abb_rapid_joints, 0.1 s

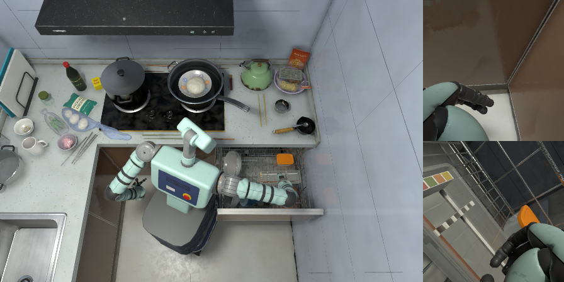R joints 38 84 -77 85 65 8 3, 434 -493 512, 4 -11 -99, 90 43 -1, 5, tips 15 27 90, 15 52 92, 6 37 61. L joints -44 25 -21 92 99 44 42, 34 389 436, 79 8 -61, 48 -70 53, 81, tips 13 10 103, 18 -89 104, 3 -89 105. Torso joints 102. Base. Camera -290 -319 2390, 38 18 -91, 43 -90 0
T_ROB_R: MoveAbsJ [37.6,84.5,-76.8,84.8,65.0,8.4,3.3], vmax, fine, tool0;
T_ROB_R: g_MoveTo 5.1;
T_ROB_R: Set_thumb [14.9,26.6,90.4];
T_ROB_R: Set_index [14.8,51.9,91.8];
T_ROB_R: Set_middle [5.6,36.6,61.5];
T_ROB_L: MoveAbsJ [-43.5,24.5,-21.4,92.3,99.0,44.1,41.8], vmax, fine, tool0;
T_ROB_L: g_MoveTo 80.6;
T_ROB_L: Set_thumb [12.7,10.3,103.3];
T_ROB_L: Set_index [17.8,-89.0,104.3];
T_ROB_L: Set_middle [3.4,-89.5,105.3];
Set_torso [101.8];
Set_base [0.0,0.0,0.0];

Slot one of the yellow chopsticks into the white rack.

T_ROB_R: MoveAbsJ [37.1,85.8,-75.6,86.5,65.8,7.5,3.0], vmax, fine, tool0;
T_ROB_R: g_MoveTo 5.0;
T_ROB_R: Set_thumb [15.1,27.4,90.4];
T_ROB_R: Set_index [14.7,51.9,91.8];
T_ROB_R: Set_middle [5.5,36.6,62.4];
Set_base [0.2,0.0,0.0];
